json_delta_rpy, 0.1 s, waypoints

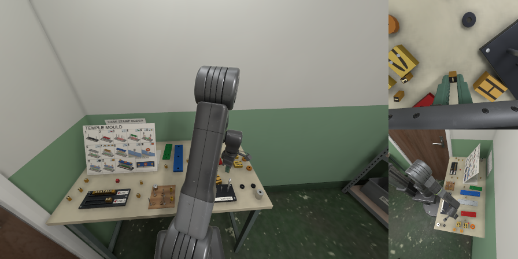R 431 -236 49, 1 0 -100, -83 56 -1, 12. Base. Camera -80 -8 678, 83 -6 -56, -7 -100 0

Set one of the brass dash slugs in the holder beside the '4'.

{"arm": {"position": {"x": -6.5, "y": 34.9, "z": 31.1}, "rotation": {"roll": 0.5, "pitch": 0.0, "yaw": -0.7}, "grip": 0.00}, "base": {"forward": 0.0, "left": 0.1, "turn_left": 0.0}}
